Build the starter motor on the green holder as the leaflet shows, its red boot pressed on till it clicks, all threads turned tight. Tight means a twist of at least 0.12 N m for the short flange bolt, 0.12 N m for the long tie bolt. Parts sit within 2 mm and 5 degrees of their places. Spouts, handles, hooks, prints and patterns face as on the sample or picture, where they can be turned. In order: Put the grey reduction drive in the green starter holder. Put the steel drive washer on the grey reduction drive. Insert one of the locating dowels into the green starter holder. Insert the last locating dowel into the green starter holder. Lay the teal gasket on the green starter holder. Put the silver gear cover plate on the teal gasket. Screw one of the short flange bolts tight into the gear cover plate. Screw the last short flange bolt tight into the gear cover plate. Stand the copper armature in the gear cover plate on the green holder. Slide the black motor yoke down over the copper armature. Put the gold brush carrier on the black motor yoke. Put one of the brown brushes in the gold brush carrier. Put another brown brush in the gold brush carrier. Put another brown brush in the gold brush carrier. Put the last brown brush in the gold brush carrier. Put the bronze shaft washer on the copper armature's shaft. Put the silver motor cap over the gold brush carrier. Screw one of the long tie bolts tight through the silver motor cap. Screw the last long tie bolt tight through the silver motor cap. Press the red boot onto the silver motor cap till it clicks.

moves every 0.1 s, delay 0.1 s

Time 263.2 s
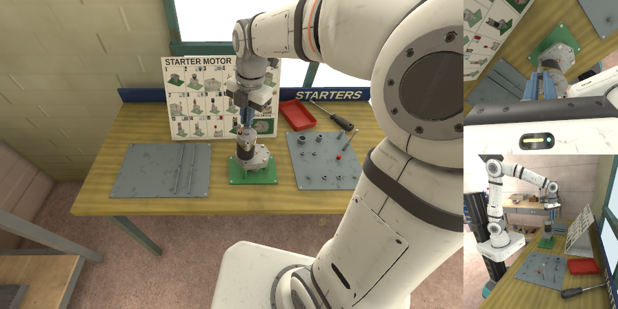C552 R509602358501600500565499424009e536512274

R500499499500555500500
R499499499500555500500
R499499499500554500500
R499499499500554500500
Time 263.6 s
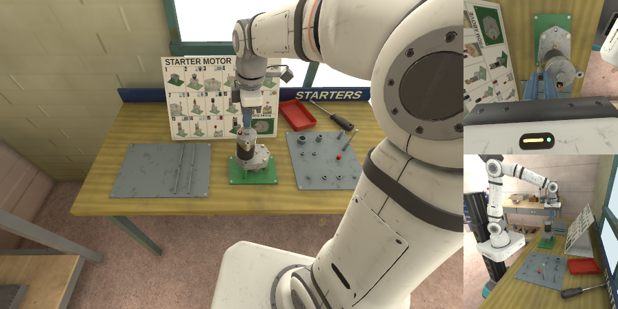C552 R508603358501600500489500401009e535512274

R499499499500554500500
R499499500500554500500
R499499500500554500500
R500499500500542500500
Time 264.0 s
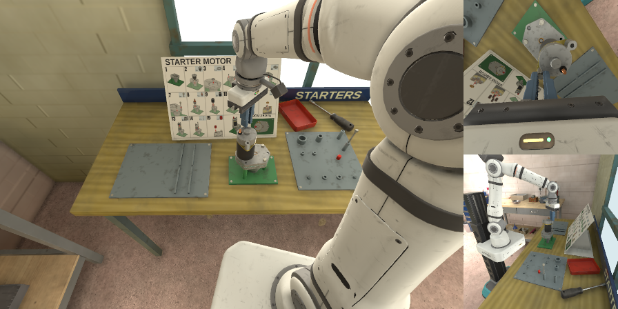C552 R508603358501600500421500439009e535512274

R500498500500521500500
hold
hold
hold
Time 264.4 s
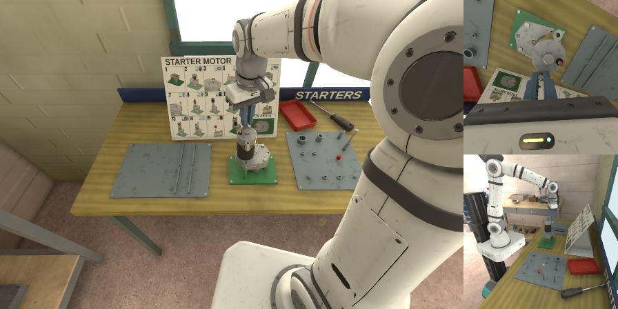C552 R509603358501600499411500454009e536512274

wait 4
R500497500500500500510
R500497500500500500507
hold
hold
hold
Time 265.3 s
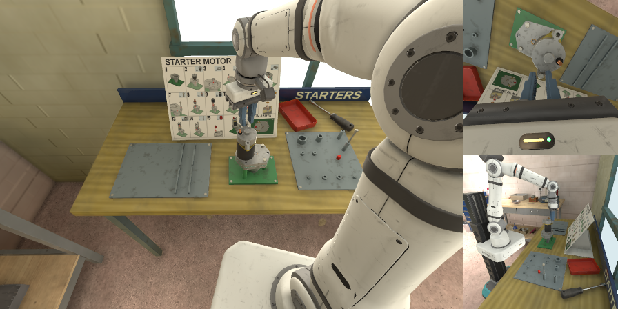C552 R509602358501600500411500454016e536512274

hold
R500501499500489500500
R500501499500468500500
R500500500500452500500
R500499500500448500500
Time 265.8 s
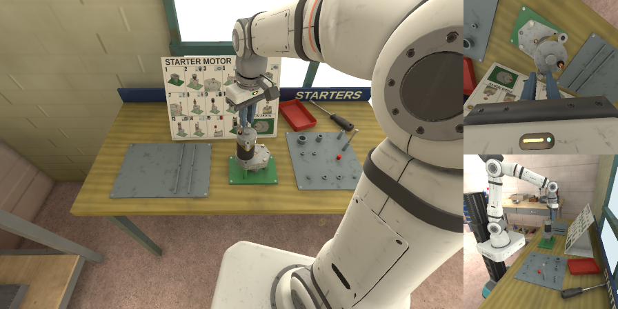C552 R509602358501600500429500429016e536512274

R500500500500447500500
R500500500500447500500
R500500500500447500500
R500500500500447500500
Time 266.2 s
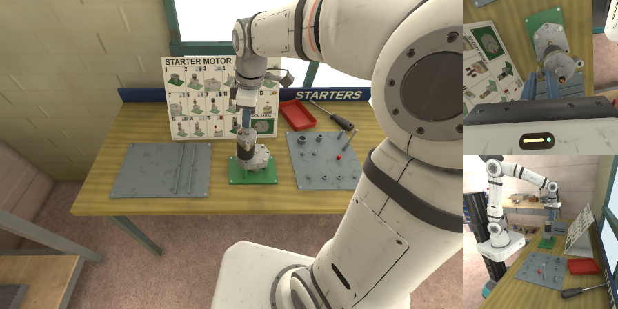C552 R509602358501600500500500400016e536512274

R500500500500447500500
R500499500500447500500
R500499500500448500500
R500500500500448500500
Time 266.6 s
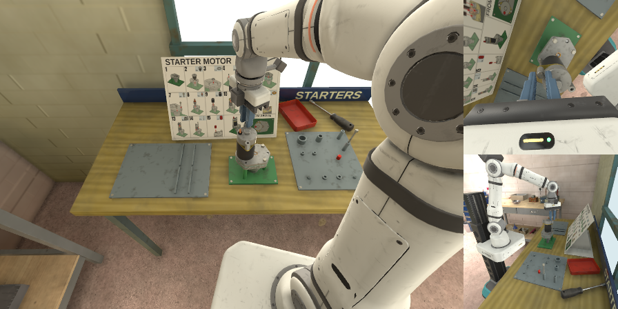C552 R508602358501600500571500430016e536512274

R500500500500447500500
R500500500500447500500
R500500500500447499500
R500500500500447499500
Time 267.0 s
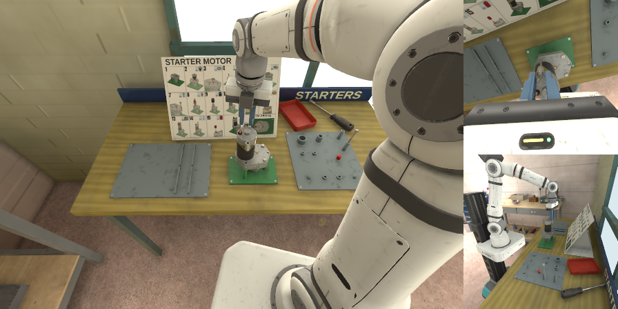C552 R508602358500600500600500500016e536512274

R500500500500459500500
R500499500500480500500
hold
R500500499
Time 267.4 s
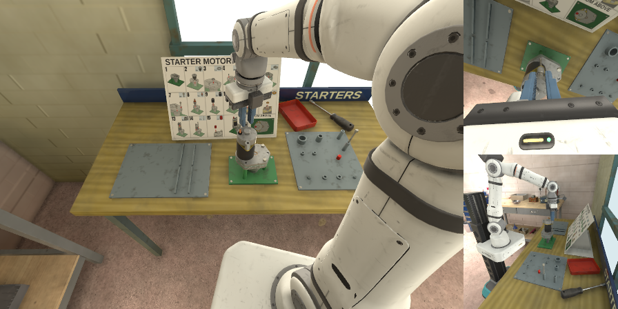C552 R508602358501600500589499546016e536512274

R500500500500500500484
R500500500
R500500500
hold
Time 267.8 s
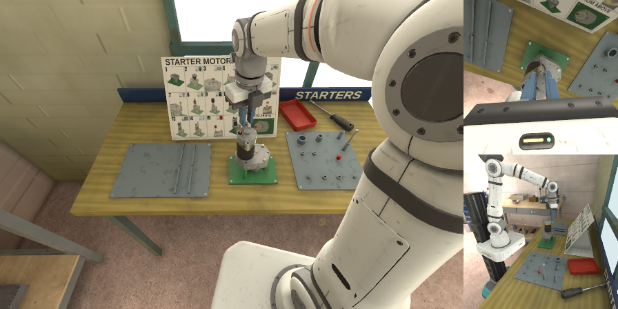C552 R508602358501600500589499546009e536512274

hold
hold
R500500499500511500500
R500500499500530500500
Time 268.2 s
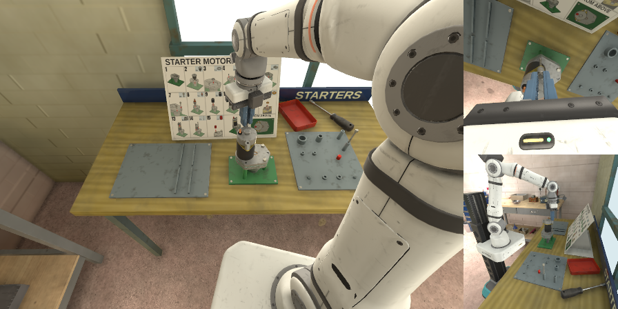C552 R509602358501600500591499540009e536512274

R500500499500543500500
R500500499499547501500
R500500499500548501500
R500500499500548500500
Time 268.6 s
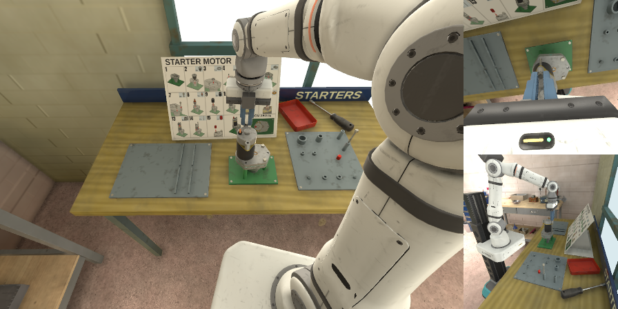C552 R509602358501600500597499476009e536512274

R500500499500548500500
R500500499499549500500
R500500499500549500500
R500500500500548500500
